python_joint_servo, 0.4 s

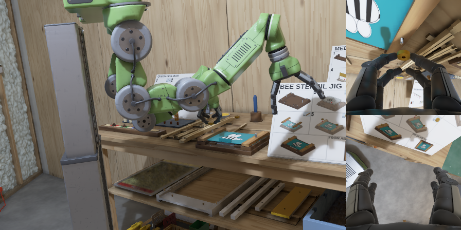R joints 0 -5 83 53 56 -143 84, 580 -197 246, 34 0 -94, 83 -47 30, 126, tips 18 -74 147, 18 74 147, -18 74 147, -18 -74 147. L joints -3 -18 37 107 89 145 88, 431 309 106, 18 50 -84, -94 35 1, 24, tips 19 20 146, 18 -20 146, -18 -10 143, -18 13 144. Torso joints 754. Base. Camera 33 -1184 461, 14 97 -20, 98 -17 -10
right.servo_j([-0.001, -0.092, 1.446, 0.927, 0.985, -2.502, 1.475])
right.gripper.move(0.126)
right.move_thumb(0.018, -0.074, 0.147)
right.move_index(0.018, 0.074, 0.147)
right.move_middle(-0.018, 0.074, 0.147)
right.move_ring(-0.018, -0.074, 0.147)
left.servo_j([-0.049, -0.320, 0.642, 1.865, 1.556, 2.525, 1.544])
left.gripper.move(0.024)
left.move_thumb(0.019, 0.020, 0.146)
left.move_index(0.018, -0.020, 0.146)
left.move_middle(-0.018, -0.010, 0.143)
left.move_ring(-0.018, 0.013, 0.144)
torso.move(0.754)
base.move(0.000, 0.000, 0.000)

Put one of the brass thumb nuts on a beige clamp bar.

right.servo_j([-0.001, -0.092, 1.445, 0.927, 0.985, -2.501, 1.474])
left.servo_j([-0.087, -0.322, 0.575, 1.915, 1.624, 2.434, 1.613])
left.gripper.move(0.009)
left.move_thumb(0.019, 0.014, 0.144)
left.move_index(0.018, -0.013, 0.144)
left.move_middle(-0.018, -0.010, 0.144)
left.move_ring(-0.018, 0.013, 0.143)
